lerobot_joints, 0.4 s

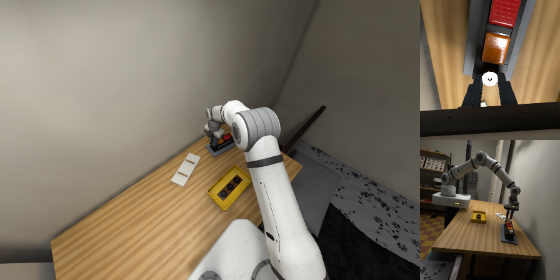R joints -61 54 74 0 53 -123, 384 574 964, 0 -1 -100, 7 -100 1, 24. Torso joints 606. Base. Head 45 50. Camera -22 205 1633, 46 45 -77, 71 -71 0
{"j1.pos": -60.6, "j2.pos": 53.6, "j3.pos": 74.1, "j4.pos": -0.3, "j5.pos": 52.8, "j6.pos": -123.4, "grip.pos": 21, "t1.pos": 606.2, "forward.pos": 0.0, "left.pos": 0.0, "turn_left.pos": 0.0, "pan.pos": 44.9, "tilt.pos": 49.9}

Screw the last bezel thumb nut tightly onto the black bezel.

{"j1.pos": -60.6, "j2.pos": 53.5, "j3.pos": 74.3, "j4.pos": -0.6, "j5.pos": 52.5, "j6.pos": -71.5, "grip.pos": 12, "t1.pos": 606.2, "forward.pos": 0.2, "left.pos": 0.0, "turn_left.pos": 0.0, "pan.pos": 44.8, "tilt.pos": 49.9}
